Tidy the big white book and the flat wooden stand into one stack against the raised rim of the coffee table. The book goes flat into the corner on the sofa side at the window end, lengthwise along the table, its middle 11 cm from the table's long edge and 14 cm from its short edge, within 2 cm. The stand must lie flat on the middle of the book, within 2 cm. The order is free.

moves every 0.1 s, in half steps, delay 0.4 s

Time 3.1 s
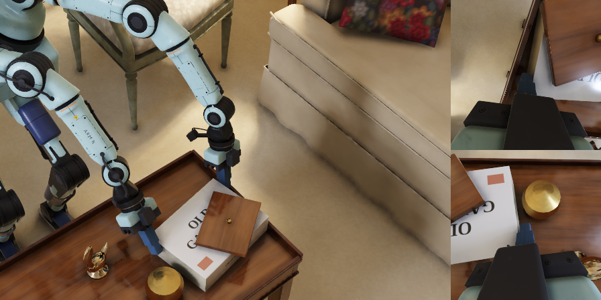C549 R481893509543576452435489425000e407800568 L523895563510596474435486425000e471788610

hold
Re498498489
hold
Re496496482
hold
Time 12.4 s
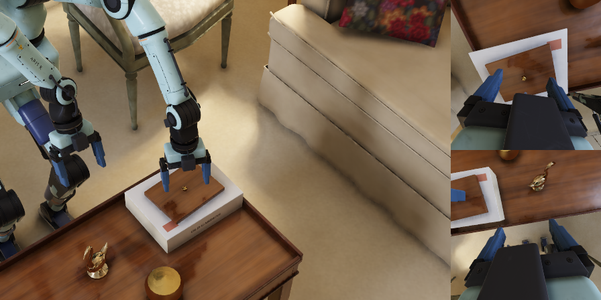C549 R435857541519594471423495436094e383740554 L500876547506599485405501469094e462768598

L549546452475466486500
L532536467482476491500
hold
hold
hold
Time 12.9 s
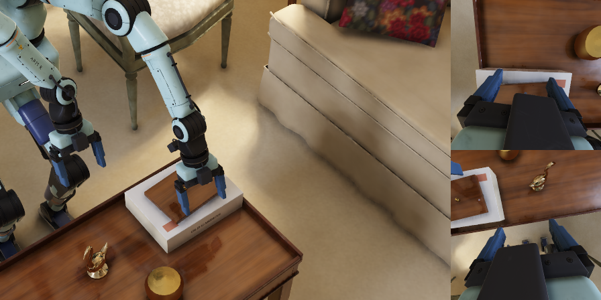C549 R435857541519594471423495436094e383740554 L511883535521593469417501445094e461780593

hold
L505522494
L508540493
L499542504
L490526520
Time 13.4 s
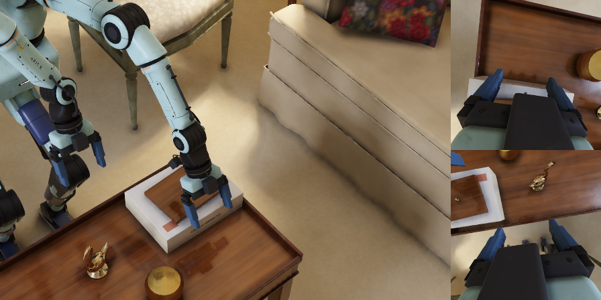C549 R435857541519594471423495436094e383740554 L515886532526590466421500438094e461783592

L483510532
L482506537
L479508542
L481508538
L487508530
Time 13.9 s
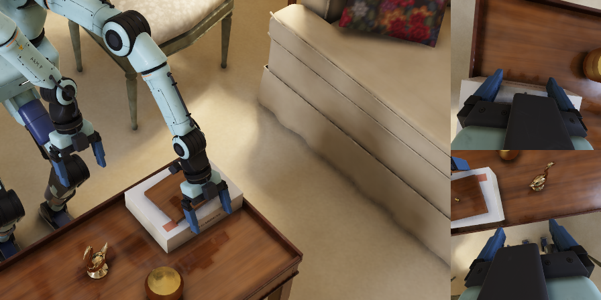C549 R435857541519594471423495436094e383740554 L514891532527590465421500438094e461787592

hold
hold
hold
L506504499
L513494490
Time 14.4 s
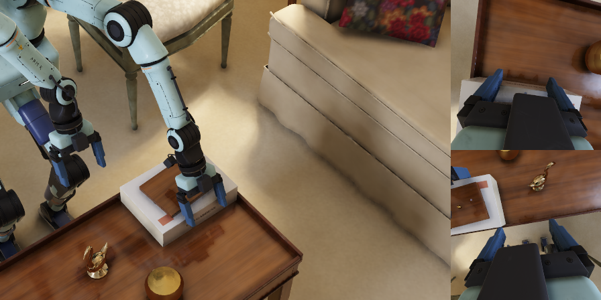C549 R435857541519594471423495436094e383740554 L511891537527589464422499438094e462782594

L515464486
L512426484
L501402496
L488396509
L472402524
L460408537
